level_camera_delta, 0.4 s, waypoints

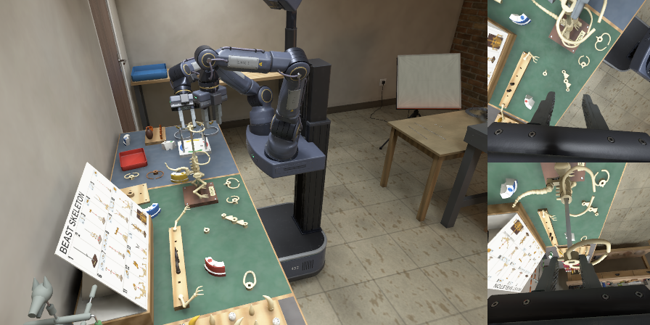R -235 506 1148, 17 73 -66, 97 -1 24, 31. L -130 456 1050, 0 100 -1, 76 1 65, 42. Base. Camera 849, -2 51 86, 100 5 0

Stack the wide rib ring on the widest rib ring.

R500563501500500500469 L500500500 B500500500
